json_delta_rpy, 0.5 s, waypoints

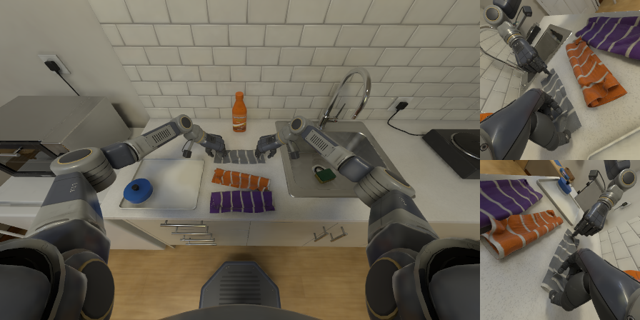R 601 -115 946, 20 0 -98, 1 100 0, 22, tips 15 21 124, 16 73 126, 7 44 74, -10 40 66, -22 39 59. L 608 107 945, 20 0 -98, 0 100 0, 22, tips 15 -21 124, 15 -73 126, 6 -43 74, -10 -40 66, -21 -39 60. Base. Head 0 52. Camera 112 0 1539, 62 0 -79, 0 -100 0

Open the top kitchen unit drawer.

{"right": {"position": {"x": -75.8, "y": -16.7, "z": 77.6}, "rotation": {"roll": 0.0, "pitch": 0.1, "yaw": 0.0}, "thumb": {"thumb_x": 0.0, "thumb_y": 0.3, "thumb_z": 0.1}, "index": {"index_x": -0.2, "index_y": 0.1, "index_z": -0.1}, "middle": {"middle_x": 0.0, "middle_y": 0.0, "middle_z": 0.1}, "ring": {"ring_x": -0.1, "ring_y": 0.3, "ring_z": -0.6}, "little": {"little_x": 0.2, "little_y": 0.0, "little_z": 0.1}}, "left": {"position": {"x": -80.2, "y": 18.2, "z": 77.4}, "thumb": {"thumb_x": 0.2, "thumb_y": -0.3, "thumb_z": -0.4}, "index": {"index_x": 0.0, "index_y": 0.5, "index_z": 0.0}, "middle": {"middle_x": 0.0, "middle_y": -0.1, "middle_z": 0.2}, "ring": {"ring_x": 0.0, "ring_y": -0.2, "ring_z": -0.5}, "little": {"little_x": 0.2, "little_y": 0.0, "little_z": 0.0}}, "base": {"forward": -0.6, "left": 0.5, "turn_left": 0.0}}
